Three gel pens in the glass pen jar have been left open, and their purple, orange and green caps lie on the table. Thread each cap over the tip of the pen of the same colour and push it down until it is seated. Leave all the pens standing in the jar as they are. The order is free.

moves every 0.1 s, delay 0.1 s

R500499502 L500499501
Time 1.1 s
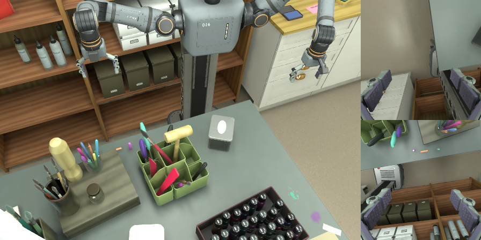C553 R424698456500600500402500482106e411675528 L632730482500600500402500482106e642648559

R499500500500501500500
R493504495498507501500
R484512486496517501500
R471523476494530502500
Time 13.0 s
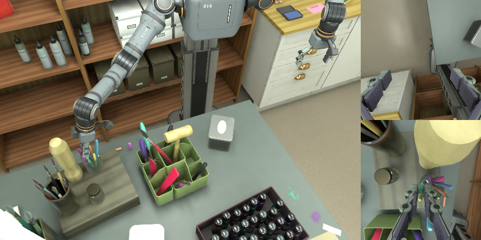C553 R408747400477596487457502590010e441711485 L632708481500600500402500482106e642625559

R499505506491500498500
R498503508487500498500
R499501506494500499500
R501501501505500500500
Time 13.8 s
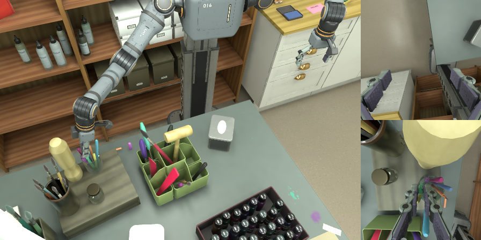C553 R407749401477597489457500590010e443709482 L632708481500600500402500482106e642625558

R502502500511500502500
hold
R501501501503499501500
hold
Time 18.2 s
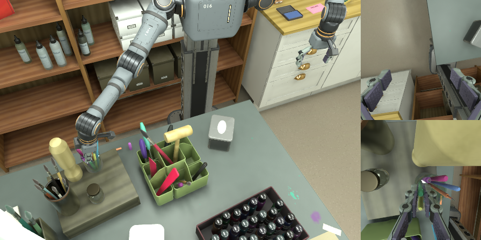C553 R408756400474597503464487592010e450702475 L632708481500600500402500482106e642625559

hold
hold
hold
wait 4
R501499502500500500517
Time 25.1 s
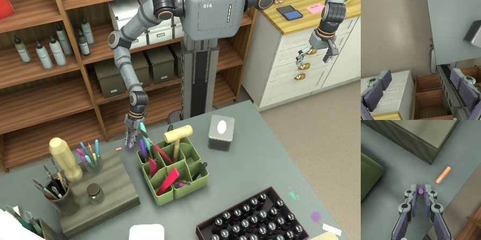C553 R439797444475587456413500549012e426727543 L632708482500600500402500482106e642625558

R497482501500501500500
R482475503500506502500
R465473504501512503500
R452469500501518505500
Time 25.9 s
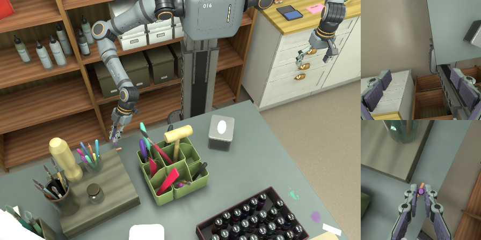C553 R421779440458584466430495571012e413707531 L632708482500600500402500482106e642625558

R485428473498520505500
R489426474498519503500
R489426473497518502500
R486428471496519501500
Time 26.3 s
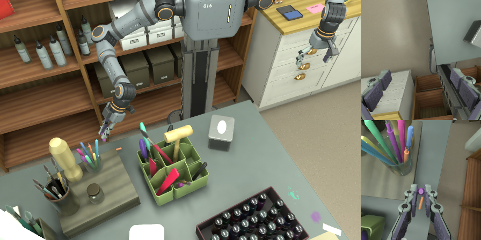C553 R417757431449582474447494584012e416709522 L632708482500600500402500482106e642625558

R482433467495521500500
R479444463494523499500
R478457459494525498500
R478471455494526498500
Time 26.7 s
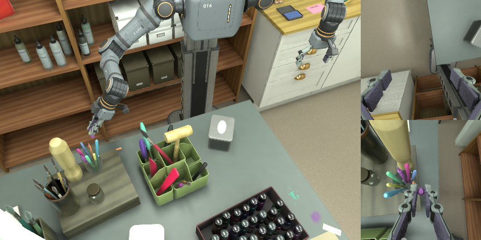C553 R410738420445582482468500595012e427717506 L632708482500600500402500482106e642625559

R480483453494525497500
R484498455494522498500
R488509461494518499500
R493517474
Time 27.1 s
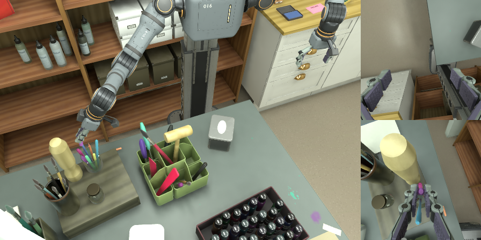C553 R403736406445583492494506600012e442716487 L632708481500600500402500482106e642626559

R497519486
R500515495
hold
R501504500500500500500
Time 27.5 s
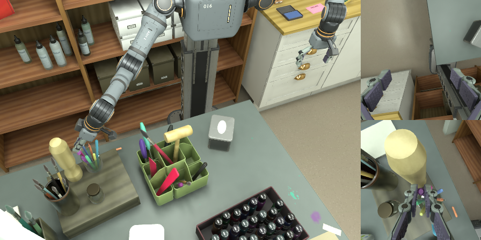C553 R402741402444583493499508600012e446715485 L632708482500600500402500482106e642626559

hold
hold
hold
R501502502
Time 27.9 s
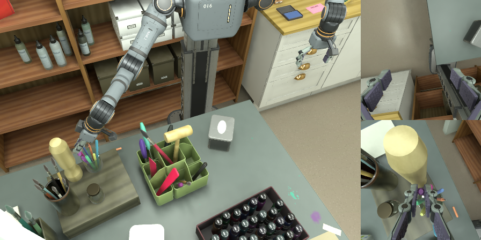C553 R403741402444583493499508600012e446715484 L632708481500600500402500482106e642626559

R501504503501501500500
R502507504
R503507504500500501500
R504507504499500501500
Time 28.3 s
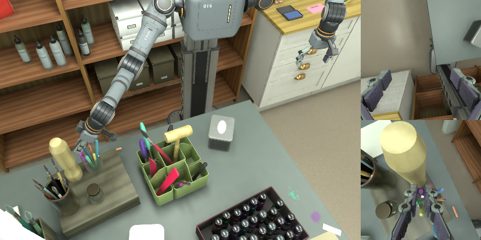C553 R403743403444583494499507600012e447716484 L632708482500600500402500482106e642625559

R503506504498500502500
R504505505493500506500
R504504506490500509500
R502502504495500504500
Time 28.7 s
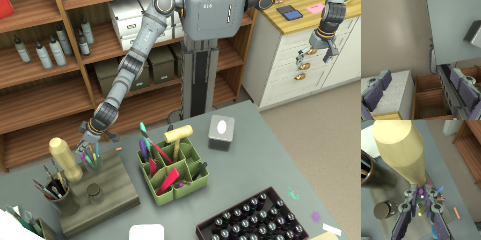C553 R404745404440579490499512599012e446720488 L632708481500600500402500482106e642626559

R499500501504500496500
R496499497512500489500
R495500495515500486500
R495500494516500486500
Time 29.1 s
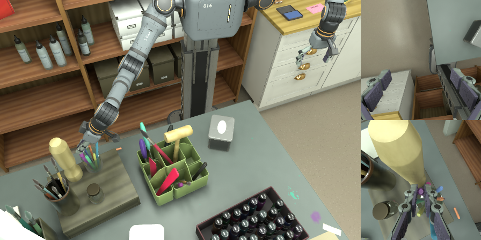C553 R403746403445583496500505600012e447716484 L632708482500600500402500482106e642625559

R496500495515500487500
R498498498511499490500
R500498500
hold
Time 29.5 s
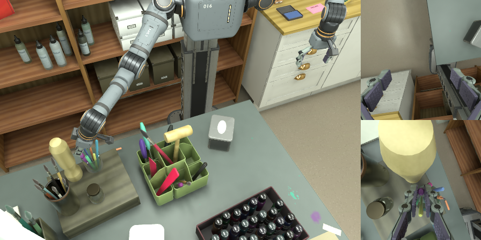C553 R402746401455589507499491600012e451704475 L632708481500600500402500482106e642626559

hold
hold
hold
R502501503499501501500
R504502505498501502500
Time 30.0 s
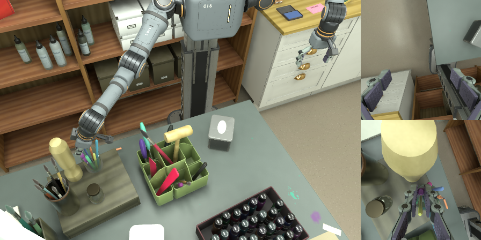C553 R402746401456589507499491600012e451703475 L632708482500600500402500482106e642626559

R505504507497501503500
R505505508497500503500
R504507507
R502509505
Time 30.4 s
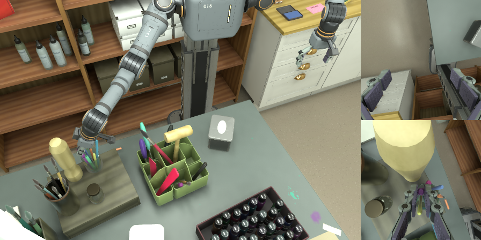C553 R403747403453588505500494600012e450709479 L632708482500600500402500482106e642626559

R501511503500500499500
R500514501
R500517501502500498500
R499519500
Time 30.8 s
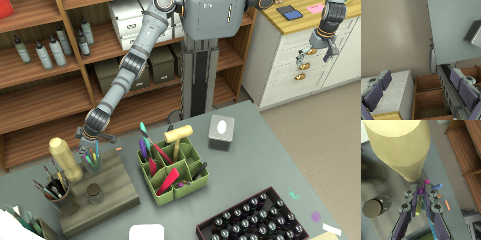C553 R404748403453588504500495600012e450709479 L633708482500600500402500482106e642625559

R498520500
hold
R497513501
hold
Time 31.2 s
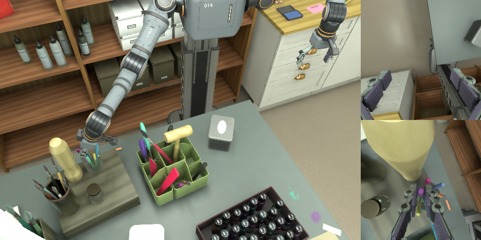C553 R404752403453588506500493600013e451709478 L633708482500600500402500482106e642625558

hold
hold
hold
R500503502500500499500
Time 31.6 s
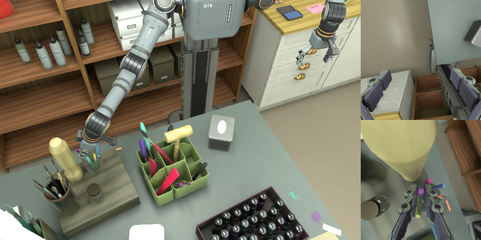C553 R404752403453588505499494600012e450709478 L633708482500600500402500482106e642625559

R500500502499500500500
R501498503
R501496503499500501500
R501496503
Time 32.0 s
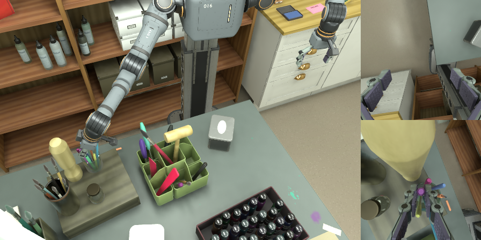C553 R404752403453588505499494600012e450711479 L632708481500600500402500482106e642625559

hold
R501497502499500500500
hold
hold
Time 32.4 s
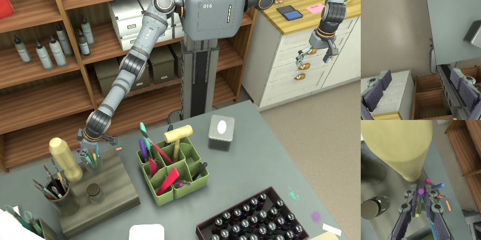C553 R404751403453588504499495600012e449712480 L632708482500600500402500482106e642626559

R500499502
hold
R499499501500501500500
R496500499502503499500
R495501497504505497500
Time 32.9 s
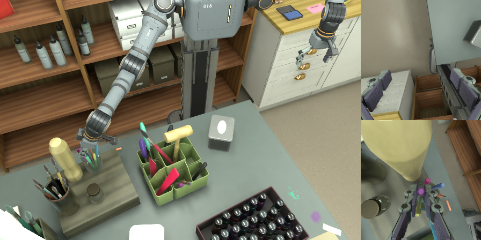C553 R404751403453588504500495600012e450711480 L632708482500600500402500482106e642626559

R496501496504506497500
R498500497504505497500
hold
hold
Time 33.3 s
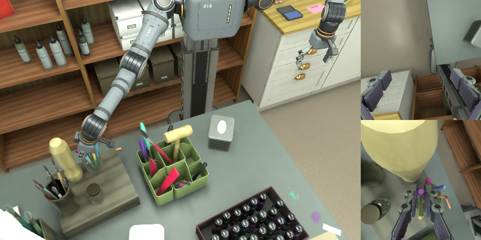C553 R402752402456589511506490599012e453700473 L632708481500600500402500482106e642626559

hold
hold
hold
R501499502
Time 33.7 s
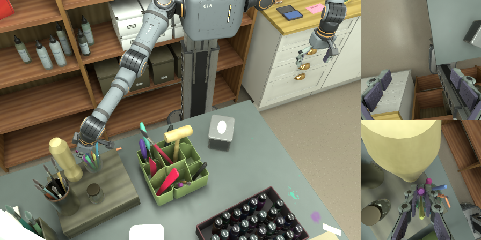C553 R402752402456589512506490599012e453699473 L632708482500600500402500482106e642626559

R501499502500500500510
R501499502500500500506
hold
hold
hold
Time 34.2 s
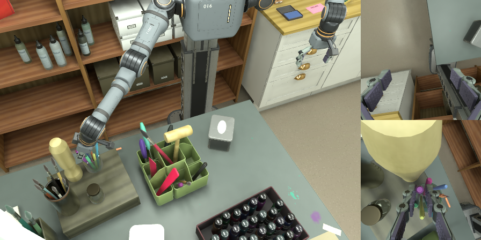C553 R402752402456589512506490599019e453699472 L632708481500600500402500482106e642626559

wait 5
R501498504
hold
hold
R501499503
hold
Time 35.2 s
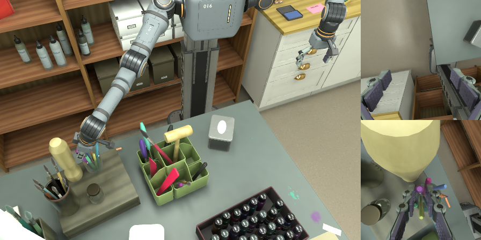C553 R402752402456589512506490599018e453700473 L632708481500600500402500482106e642626559

hold
R501491502
R500482501
R500469501499500500500
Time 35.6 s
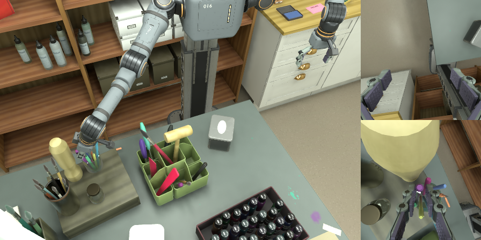C553 R402750402456589512506490599018e453700473 L632708481500600500402500482106e642626559

R501463502498499499500
R505468509496496497500
R509479517494492495500
R511491529493488494500
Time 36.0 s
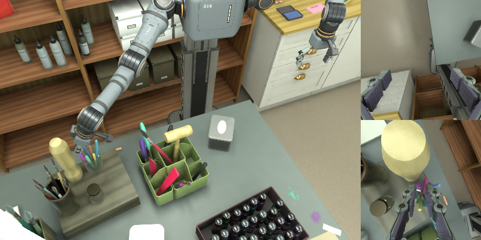C553 R403741403458591507503493600019e449704476 L632708481500600500402500482106e642626559

R508501545493486494500
R507510558495485494500
R509520565499486495500
R515530565504487495500
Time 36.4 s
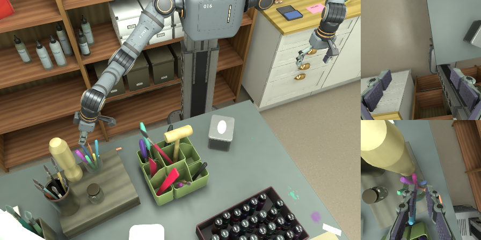C553 R405742417462593495488501599019e431715498 L632708481500600500402500482106e642626559

R521542558507489495500
R524551550509491495500
R524558543508493495500
R523562538507495494500
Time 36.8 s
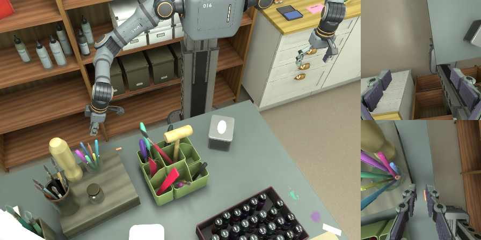C553 R411756433466594497477495597019e419711515 L632708482500600500402500482106e642625558

R521564536506495494500
R520565532504495493500
R521566528502494492500
R522564518499494491500
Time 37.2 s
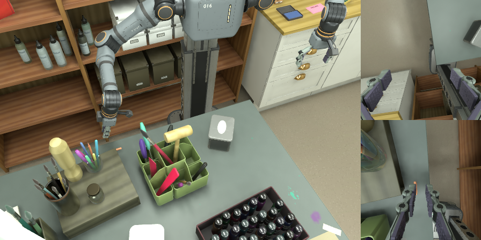C553 R418777443472596500471491595019e418714522 L632708482500600500402500482106e642625558

R522560505497493490500
R520552495495494490500
R514541492
R508529495497497496500
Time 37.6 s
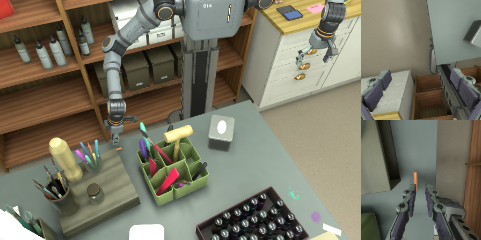C553 R424794443482598496465498594019e425724526 L632708482500600500402500482106e642625558

R503516498498499498500
R501507500
hold
hold
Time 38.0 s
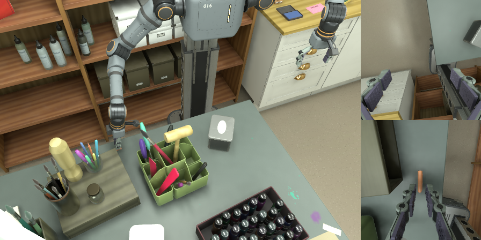C553 R425799443484599494464500593019e427727526 L632708482500600500402500482106e642625558

hold
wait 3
R499499500
hold
hold
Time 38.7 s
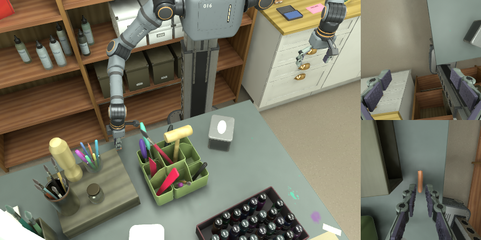C553 R425799442484599494464500593019e427727526 L632708482500600500402500482106e642625558

R500499500
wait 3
R500505501
R500512501499499500500
R500517501
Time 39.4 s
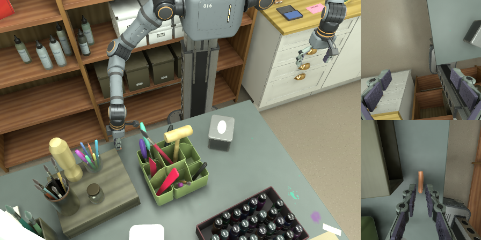C553 R424799442484599494464500593019e428728525 L632708482500600500402500482106e642625558

R501517501
R501512501
R501506501500500500500
hold
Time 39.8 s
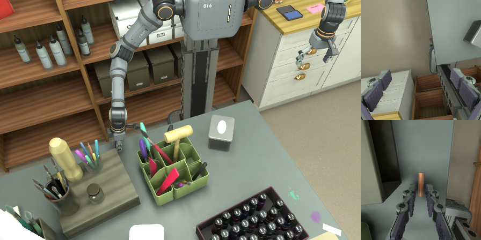C553 R425804442484598493463500593018e431730525 L632708482500600500402500482106e642625558

hold
hold
R500499501500500500481
hold
hold
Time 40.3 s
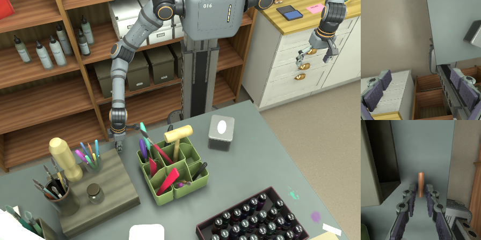C553 R425805442484599494463500593017e431731525 L632708482500600500402500482106e642625558

hold
hold
hold
hold
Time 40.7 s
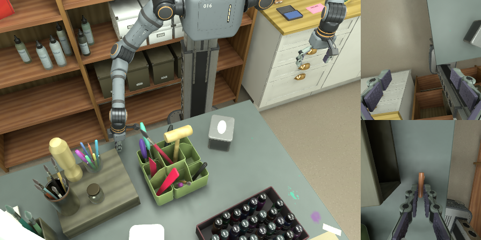C553 R425805442484599494463500593009e431731525 L632708482500600500402500482106e642625558

hold
R500491501
R499483501500499501500
R497475504502495503500
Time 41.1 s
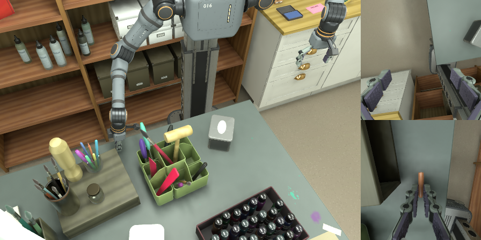C553 R425804442484599494463500593009e430730525 L632708482500600500402500482106e642625558

R496474507505490506500
R493476509508485509500
R492479510510482511500
R490481510511480512500
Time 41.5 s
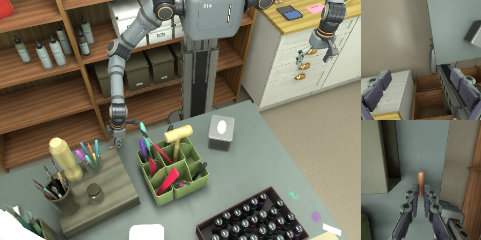C553 R423797444478598496454493588009e427727526 L632708482500600500402500482106e642625558

R489482510511480513500
R488483510511480513500
R488483509511480513500
R488483508512480512500
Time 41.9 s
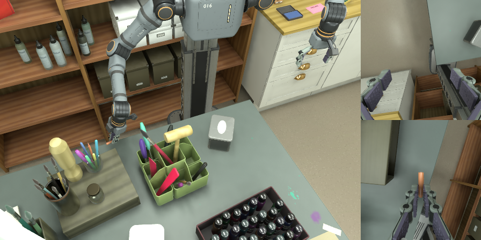C553 R420791446466594501438476575009e427727526 L632708482500600500402500482106e642625558

R487482507512480512500
R487482506512480512500
R486481505512480513500
R486481504512480513500
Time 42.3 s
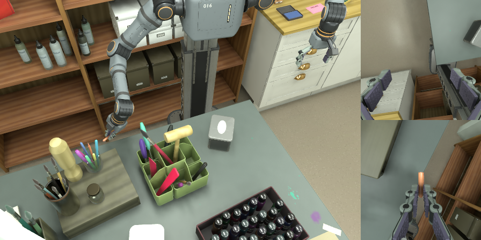C553 R416786448454589504428460556009e428727526 L632708482500600500402500482106e642625558

R486480502512480513500
R487480501512480512500
R487480500512480512500
R487480499512480512500
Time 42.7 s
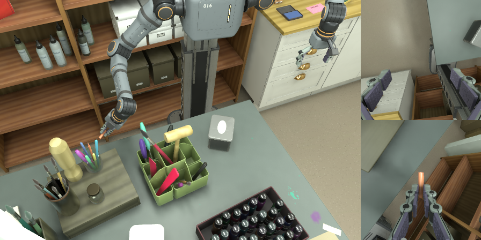C553 R412781449442581504424444534009e428728526 L632708482500600500402500482106e642625558

R487480498512480512500
R487480496512480512500
R488480496512480512500
R489480495512480513500
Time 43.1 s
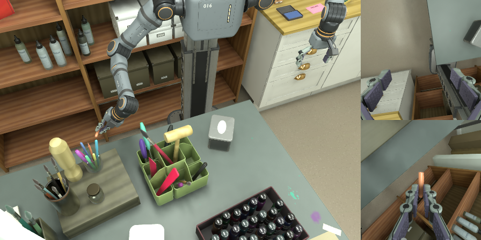C553 R408775448432573500427432510009e427727527 L632708482500600500402500482106e642625558

R489481495512480513500
R490481494512480513500
R491481493513481513500
R493482493513481513500
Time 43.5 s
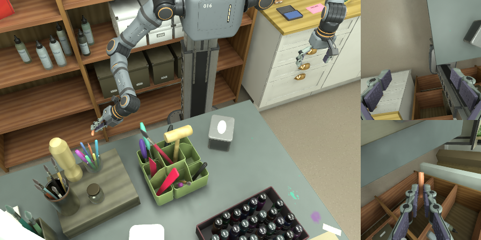C553 R404769446423564493438423486009e426727528 L632708482500600500402500482106e642625558

R494483493513481513500
R495483492513481513500
R496483492513481513500
R497483492513482513500
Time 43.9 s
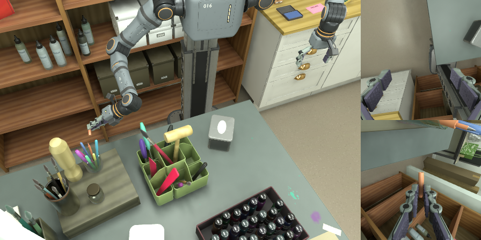C553 R403764443417554485454419463009e426726529 L632708482500600500402500482106e642625558

R497484492513482514500
R498484491513482514500
R499484491513482515500
R499484491514483515500
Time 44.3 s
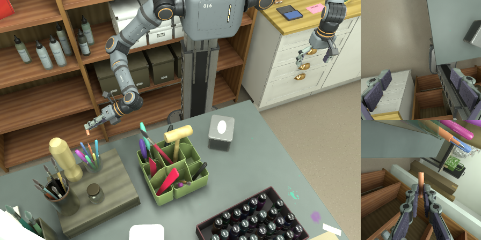C553 R402759440414545476474421445009e425726531 L632708482500600500402500482106e642625558

R500484491514483515500
R500483491514483515500
R500483490513483515500
R500483490513483515500
